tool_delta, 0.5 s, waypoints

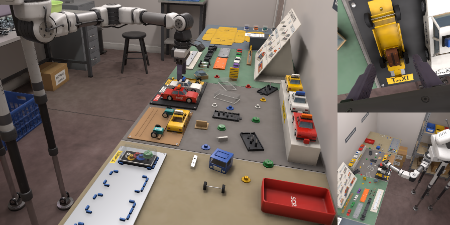R 59 472 1234, -1 100 1, -26 1 -97, 65. Base. Camera 1322, 0 47 88, 100 -1 0

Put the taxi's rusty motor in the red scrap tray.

R500501520500500500476
